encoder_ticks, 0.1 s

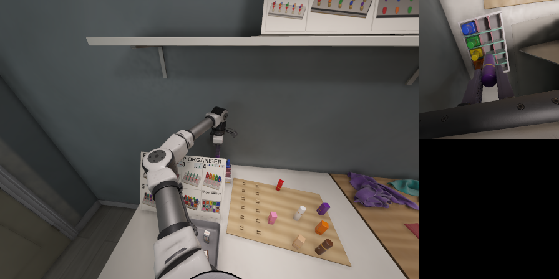R joints -37 92 85 70 90 95 59, 869 26 204, 0 0 -100, -100 2 0, 22. Torso joints 679. Base. Camera 258 9 708, 82 8 -57, 10 -99 0
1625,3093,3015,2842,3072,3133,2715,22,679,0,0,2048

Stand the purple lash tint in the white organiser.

1624,3070,3032,2847,3087,3110,2712,0,679,0,0,2048
